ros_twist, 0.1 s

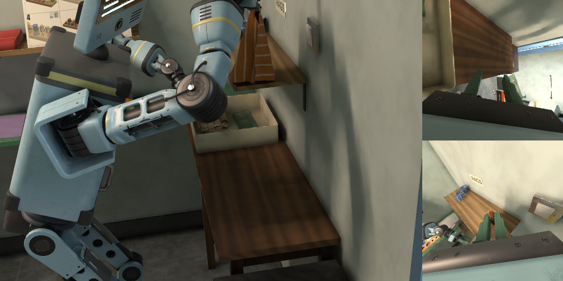R 551 -3 599, 54 70 -47, 79 -61 0, 10. L 396 257 180, 37 -75 -55, -27 -65 71, 44. Base. Camera 252 -1578 994, 8 89 -45, 99 -13 -8

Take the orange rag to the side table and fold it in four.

right_twist: {linear: {x: 0.000, y: 0.000, z: 0.000}, angular: {x: 0.00, y: 0.00, z: 0.00}}
right_gripper: {position: 0.005}
left_twist: {linear: {x: 0.000, y: 0.000, z: 0.000}, angular: {x: 0.00, y: 0.00, z: 0.00}}
left_gripper: {position: 0.044}
cmd_vel: {linear: {x: 0.000, y: 0.000}, angular: {z: 0.00}}
